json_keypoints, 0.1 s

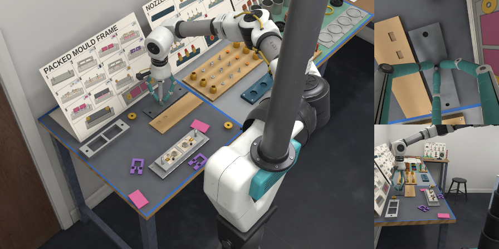R 625 -309 822, 0 0 -100, 70 -71 0, 15, tips 0 -14 199, 12 7 199, -12 7 199. Base. Camera -283 517 2182, 43 -46 -78, -72 -69 1
{"arm": {"points": [624.3, -308.7, 942.2, 612.4, -296.3, 822.1, 636.8, -320.9, 822.2], "thumb": [0.0, -13.6, 199.0], "index": [11.9, 7.0, 199.4], "middle": [-11.8, 7.0, 199.3]}, "base": [0.0, 0.0, 0.000]}

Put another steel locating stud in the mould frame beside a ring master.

{"arm": {"points": [624.0, -308.8, 942.1, 614.7, -299.0, 822.0, 634.0, -318.5, 822.1], "thumb": [0.0, -9.6, 199.0], "index": [7.9, 4.0, 199.4], "middle": [-7.8, 5.0, 199.3]}, "base": [0.0, 0.1, 0.000]}
